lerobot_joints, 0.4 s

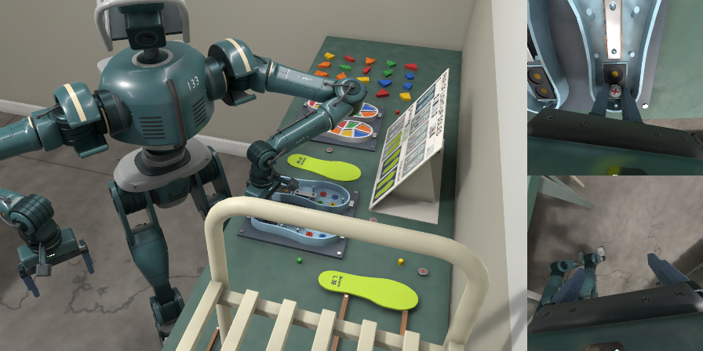R joints 82 93 -85 128 89 -88 36, 307 -383 972, -1 0 -100, -2 -100 0, 110. L joints 78 48 -103 134 69 -80 114, 294 151 876, 0 0 -100, 42 -91 0, 22. Torso joints 415. Base. Camera 1137 -343 1850, -66 39 -65, 53 85 -2
{"right_j1.pos": 82.3, "right_j2.pos": 93.1, "right_j3.pos": -84.6, "right_j4.pos": 128.3, "right_j5.pos": 89.4, "right_j6.pos": -88.4, "right_j7.pos": 36.2, "right_grip.pos": 100, "left_j1.pos": 78.5, "left_j2.pos": 47.7, "left_j3.pos": -102.7, "left_j4.pos": 133.6, "left_j5.pos": 69.4, "left_j6.pos": -80.4, "left_j7.pos": 113.7, "left_grip.pos": 20, "t1.pos": 415.0, "forward.pos": 0.0, "left.pos": 0.0, "turn_left.pos": 0.0}

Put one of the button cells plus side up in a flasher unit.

{"right_j1.pos": 82.3, "right_j2.pos": 93.1, "right_j3.pos": -84.6, "right_j4.pos": 128.3, "right_j5.pos": 89.4, "right_j6.pos": -88.5, "right_j7.pos": 36.2, "right_grip.pos": 100, "left_j1.pos": 78.8, "left_j2.pos": 48.0, "left_j3.pos": -102.4, "left_j4.pos": 133.8, "left_j5.pos": 70.0, "left_j6.pos": -80.6, "left_j7.pos": 113.2, "left_grip.pos": 34, "t1.pos": 415.0, "forward.pos": -0.2, "left.pos": 0.2, "turn_left.pos": 0.0}
